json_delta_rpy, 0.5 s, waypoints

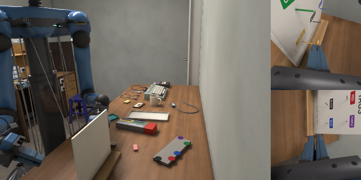R 580 -220 139, 41 71 -58, 38 44 81, 9. L 535 21 91, 62 -56 -55, -70 -71 -6, 1. Camera 1209 -304 521, -74 62 -27, 65 76 -5

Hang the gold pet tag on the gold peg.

{"right": {"position": {"x": 0.3, "y": -0.1, "z": -0.2}, "grip": 0.10}, "left": {"position": {"x": 10.1, "y": 6.6, "z": -2.5}, "grip": 0.00}}
